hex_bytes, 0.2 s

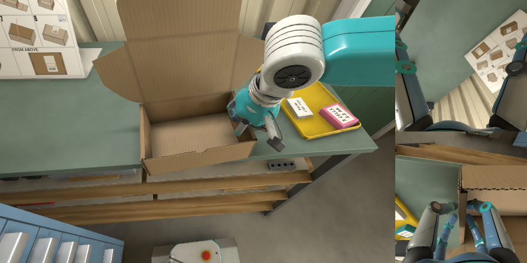R 109 336 272, -5 96 26, -83 -19 52, 23, tips 0 -17 123, 19 0 123, 0 19 123, -19 0 123. L -385 79 301, -5 91 42, -100 -1 -10, 126, tips 0 105 99, 104 0 100, 0 -102 102, -102 0 102. Base. Head -6 54. Camera 394, 0 81 59, 100 0 0

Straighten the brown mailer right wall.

800800800800800800E598008278017D38008028007D480282F800801800800800800800800000800800800800800800800800800800800800800800800800800
